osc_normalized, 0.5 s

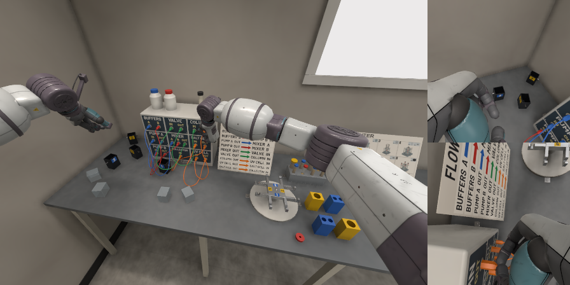R 893 10 1062, 63 52 -57, -27 -54 -80, 0, tips 22 49 133, 28 64 135, 9 55 78. L 779 424 1188, 38 -45 -81, -37 -88 31, 6, tips 24 -39 133, 26 -77 135, 9 -54 93. Base. Camera 150 -4 1536, 82 -6 -58, -7 -100 0

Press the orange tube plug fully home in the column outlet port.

[-0.026, 0.011, 0.001, 0.000, 0.000, 0.000, 0.87, -0.020, -0.215, 0.097, -0.045, 0.235, 0.107, 0.000, -0.010, 0.077, 0.000, 0.000, 0.000, 0.000, 0.000, 0.000, 0.89, 0.000, 0.000, 0.000, 0.000, 0.000, 0.000, 0.000, 0.000, 0.000, 0.002, 0.000, -0.001]
